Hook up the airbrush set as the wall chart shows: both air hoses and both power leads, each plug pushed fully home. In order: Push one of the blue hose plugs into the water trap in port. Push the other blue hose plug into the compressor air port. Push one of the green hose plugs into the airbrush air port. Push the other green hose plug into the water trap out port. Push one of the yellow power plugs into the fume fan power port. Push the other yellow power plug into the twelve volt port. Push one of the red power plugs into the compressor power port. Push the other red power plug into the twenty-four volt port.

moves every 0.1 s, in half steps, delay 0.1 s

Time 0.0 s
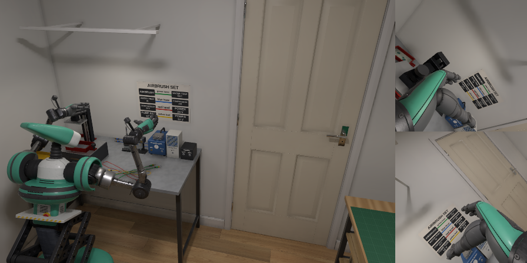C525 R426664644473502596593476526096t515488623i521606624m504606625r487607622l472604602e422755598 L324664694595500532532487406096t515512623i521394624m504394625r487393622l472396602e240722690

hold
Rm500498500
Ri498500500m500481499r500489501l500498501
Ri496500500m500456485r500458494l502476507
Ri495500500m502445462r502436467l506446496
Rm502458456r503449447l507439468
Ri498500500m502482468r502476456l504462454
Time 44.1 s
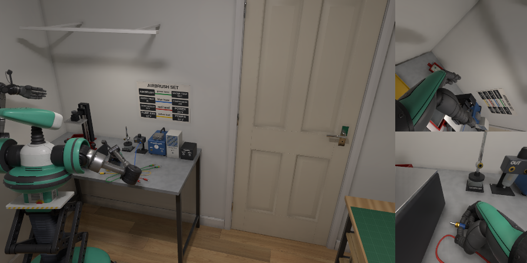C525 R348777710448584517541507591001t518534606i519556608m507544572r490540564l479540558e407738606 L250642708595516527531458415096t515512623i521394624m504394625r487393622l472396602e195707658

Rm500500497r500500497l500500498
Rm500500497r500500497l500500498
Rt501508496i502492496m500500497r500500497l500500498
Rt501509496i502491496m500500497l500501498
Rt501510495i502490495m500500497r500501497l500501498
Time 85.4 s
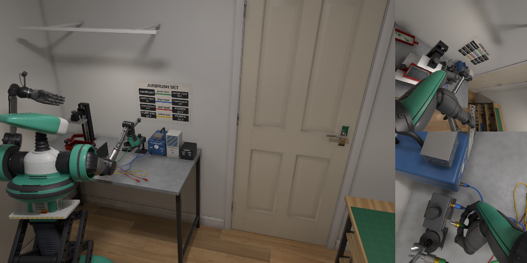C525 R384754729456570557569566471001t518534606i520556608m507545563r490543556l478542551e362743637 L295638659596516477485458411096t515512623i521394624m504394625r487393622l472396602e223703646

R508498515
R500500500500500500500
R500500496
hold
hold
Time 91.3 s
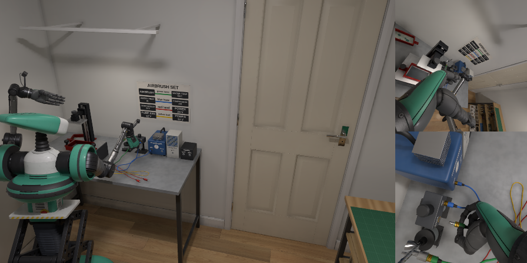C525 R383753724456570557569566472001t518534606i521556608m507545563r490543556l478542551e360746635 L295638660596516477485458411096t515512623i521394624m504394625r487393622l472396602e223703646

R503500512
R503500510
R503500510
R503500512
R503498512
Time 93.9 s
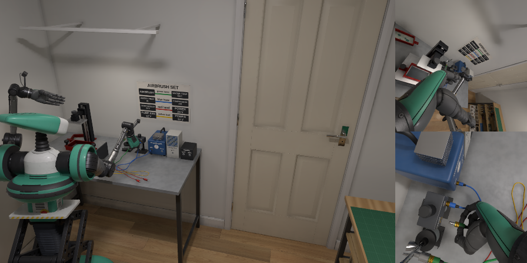C525 R383754725456570556569566472001t518534606i521556608m507545563r490543556l478542551e360745636 L295638660596516477485458411096t515512623i521394624m504394625r487393622l472396602e223703646

R496500482
R499500492
hold
hold
hold
R500498504
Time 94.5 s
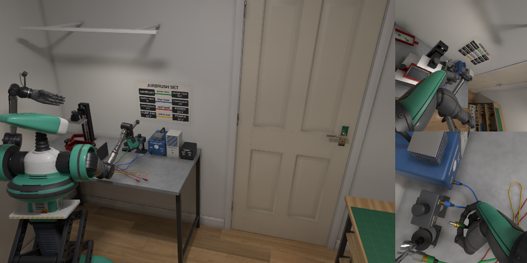C525 R383754722456570556569566472001t518534606i521556608m507545563r490543556l478542551e360747634 L295638660596516477485458411096t515512623i521394624m504394625r487393622l472396602e223703646

R501498508
R503500510
R503500510
R503500512
R503498512
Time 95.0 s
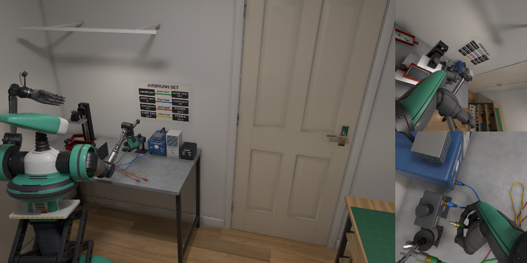C525 R383754725456570556569566472001t518534606i521556608m507545563r490543556l478542551e360746635 L295638660596516477485458411096t515512623i521394624m504394625r487393622l472396602e223703646

R503498510
R503500510
R503500510
R503498510
R503498510
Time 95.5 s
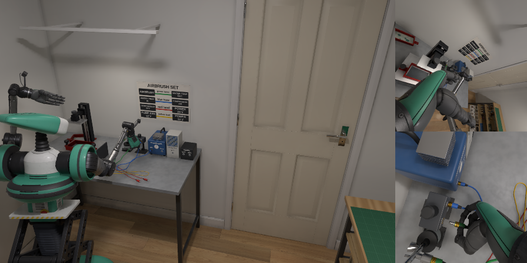C525 R384755727456570556569566472001t518534606i521556608m507545563r490543556l478542551e361744637 L295638660596516477485458411096t515512623i521394624m504394625r487393622l472396602e223703646

R503498512
R503498512
R503498512
R503498512
R500500498500500500500
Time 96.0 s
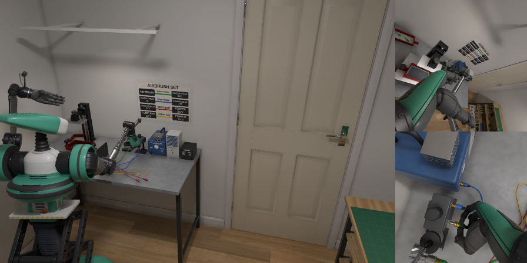C525 R384755730456570557569567471001t518534606i520556608m507545563r490543556l478542551e361742638 L295638659596516477485458411096t515512623i521394624m504394625r487393622l472396602e223703646

hold
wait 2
R500498502
hold
hold
R497498492502498498500
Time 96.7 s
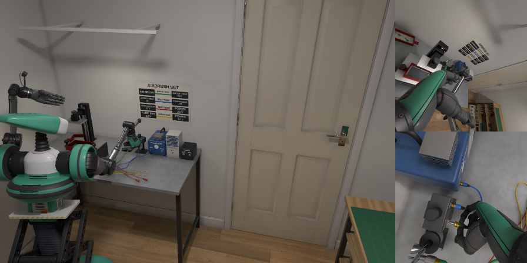C525 R384755729456570557569567471001t518534606i520556608m507545563r490543556l478542551e361742638 L295638659596516477485458411096t515512623i521394624m504394625r487393622l472396602e223703646

R494498480
R494500475
R494500475
R496500482
R497500492
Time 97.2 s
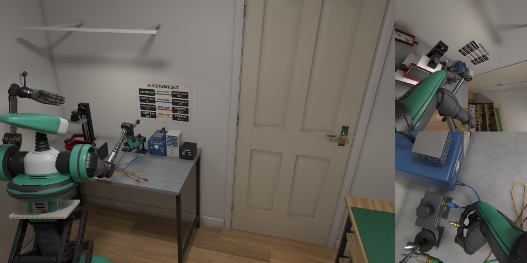C525 R383755724457570557569566472001t518534606i521556608m507545563r490543556l478542551e360746635 L295638660596516477485458411096t515512623i521394624m504394625r487393622l472396602e223703646

hold
hold
R499494494497498492500
R497490490492498483500
R497488486491500473500
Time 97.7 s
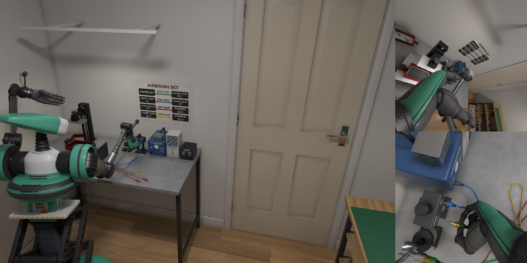C525 R383754723459572556572563471001t518534606i521556608m507545563r490543556l478542551e360747634 L296638660596516477485458411096t515512623i521394624m504394625r487393622l472396602e223703646

R494486484491500467500
R494488484489500465500
R495488486489500465500
R497490488488500463500
R497492492490500463500
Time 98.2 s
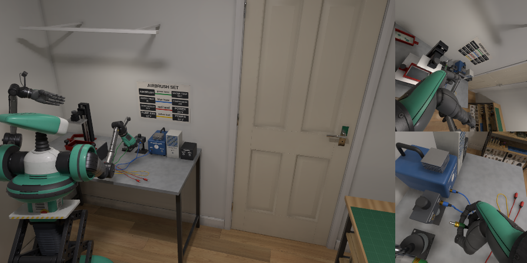C525 R383752719483586548587536467001t518534606i521556608m507545563r490543556l478542551e360748634 L295638660596516477485458411096t515512623i521394624m504394625r487393622l472396602e223703646

R497496494491500465500
R496498496491500465500
R498500500490500463500
R498500504490500463500
R501502506491500465500
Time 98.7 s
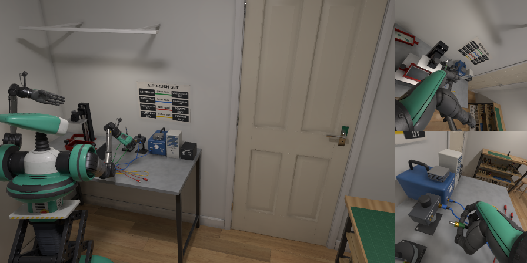C525 R383751718516591539594498465001t518534606i521556608m507545563r490543556l478542551e362747634 L295638660596516477485458411096t515512623i521394624m504394625r487393622l472396602e223703646

R501506508493500465500
R501510512493500465500
R501510514493500467500
R501508512493500473500
R501506508496500480500
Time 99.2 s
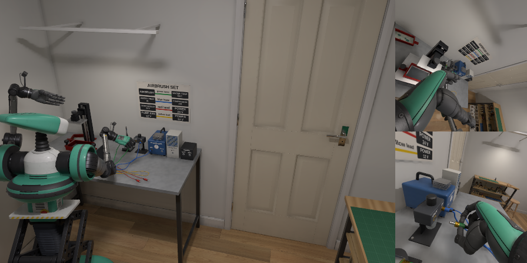C525 R385753721541585532589470466001t518534606i521556608m507545563r490543556l478542551e362746635 L295638660596516477485458411096t515512623i521394624m504394625r487393622l472396602e223703646

R500504504
hold
R502500500
hold
hold
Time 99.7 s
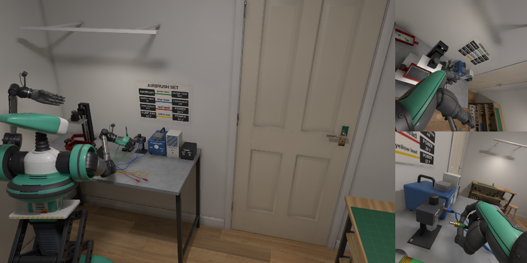C525 R385754722546583532587464467001t518534606i521556608m507545563r490543556l478542551e362745636 L295638660596516477485458411096t515512623i521394624m504394625r487393622l472396602e223703646

hold
R500498502498500500500
R501498506
R503498510
R503500510
R503498510
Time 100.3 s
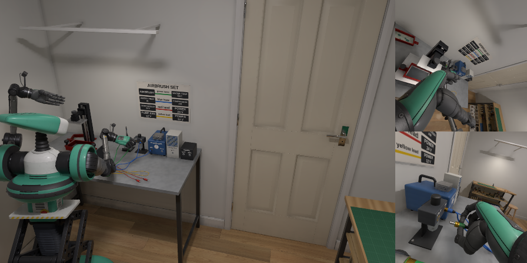C525 R386754723546583531587464467001t518534606i521556608m507545563r490543556l478542551e361744636 L295638660596516477485458411096t515512623i521394624m504394625r487393622l472396602e223703646

R503498510
R503498510
R503498510
R503498510
R503498510
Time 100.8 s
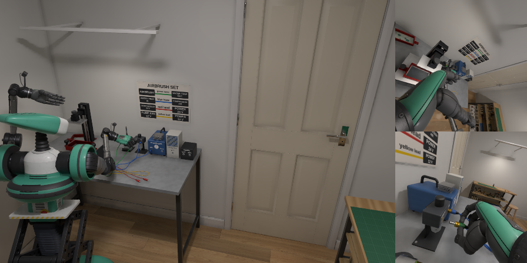C525 R387754726546583531587464467001t518534606i521556608m507545563r490543556l478542551e361742638 L295638660596516477485458411096t515512623i521394624m504394625r487393622l472396602e223703646

R503500510
R503500510
R503498510
R503498510
R503500510
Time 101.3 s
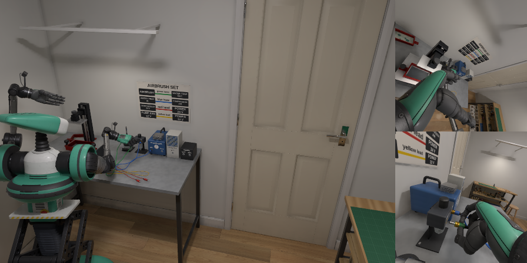C525 R388754728546583531587464467001t518534606i521556608m507545563r490543556l478542551e360739640 L295638660596516477485458411096t515512623i521394624m504394625r487393622l472396602e223703646

R503498510
R503498510
R503498510
R503498508
hold
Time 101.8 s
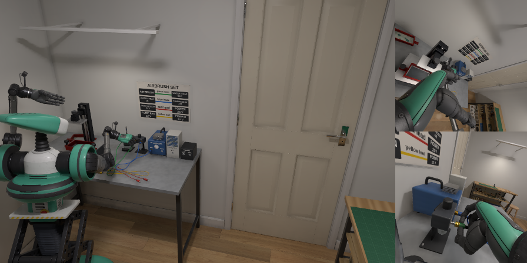C525 R388754731546583531587464467001t518534606i521556608m507545563r490543556l478542551e359736642 L295638659596516477485458411096t515512623i521394624m504394625r487393622l472396602e223703646

hold
hold
R500500502
R500500504t502513493i501487492
R501500508t502517491i501484490
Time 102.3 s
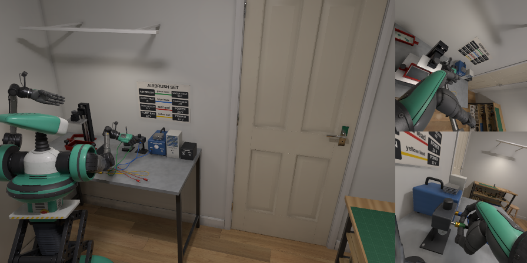C525 R388754731546583531587464467001t517534606i520556608m507545563r490543556l478542551e359736642 L295638659596516477485458411096t515512623i521394624m504394625r487393622l472396602e223703646

R503500512
R503500514
R503500514i503484490
R503500514
R504500516
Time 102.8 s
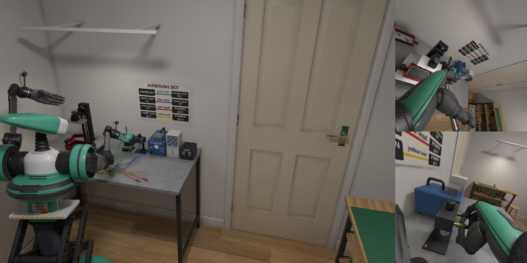C525 R389754733546583531587464467000t515535606i519556608m507545563r490543556l478542551e358733643 L295638659596516477485458411096t515512623i521394624m504394625r487393622l472396602e223703646

R504500520
R504502522
R504502520
R504502518
R504502518
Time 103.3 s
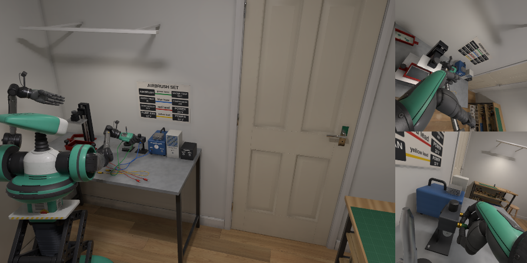C525 R389753735546583531587464466000t513536605i519556608m507545563r490543556l478542551e357729645 L295638659596516477485458411096t515512623i521394624m504394625r487393622l472396602e223703646

hold
hold
R503502514
R503502512
R503502506500498498500
R502502500
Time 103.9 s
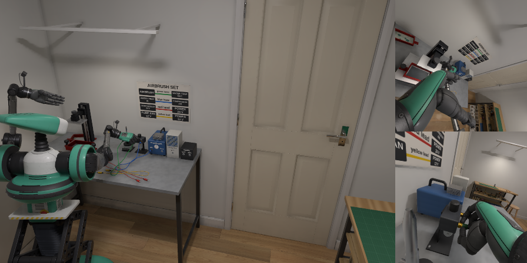C525 R389753735546583531587464466000t512536605i518556608m507545563r490543556l478542551e357728645 L295638659596516477485458411096t515512623i521394624m504394625r487393622l472396602e223703646

R499502494
R499502490
hold
hold
R500500496
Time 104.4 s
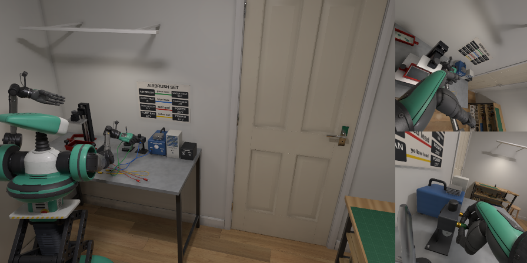C525 R389754734546583531587464467000t515535606i519556608m507545563r490543556l478542551e358732644 L295638660596516477485458411096t515512623i521394624m504394625r487393622l472396602e222703646

hold
Rt502511495i502489494
Rt500503499i500497499
R500500498t500499500i500501500
R500500496t500499500i500501500
R497496492t500498499i500502499
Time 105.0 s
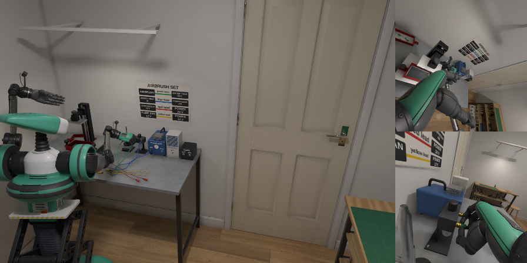C525 R389753734546583531587464467002t515534606i518558609m507545563r490543556l478542551e358732644 L295638660596516477485458411096t515512623i521394624m504394625r487393622l472396602e223703646

R488482481500494502500t500497499i500502499
R477468468498488502500t500493501i499508499m500499503r500499502l500499501
R467466453496478504500t501493501i499509500m500499506r500497503l500500503e531558463
R467472447494470505500t502497501r500498506l500499503
R469484449494464505500m500500506r500499504l501498506
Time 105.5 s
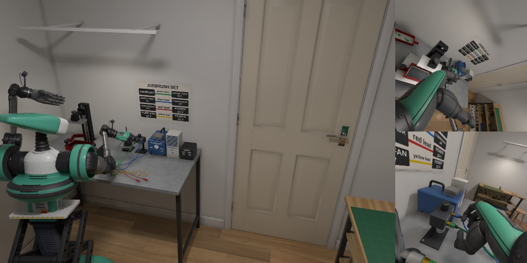C525 R383748727540585535591465478014t515526607i517566608m507544567r490541558l478541553e362741639 L295638660596516476485458411096t515512623i521394624m504394625r487393622l472396602e223702646

R471492453494464505500m499500506
R476500458494464505500r500500502l500500503
R478504460494462505500i500499500r500500502l500500502
R480506462494462505500m500500501r500500502
R482506462494464505500r500500502
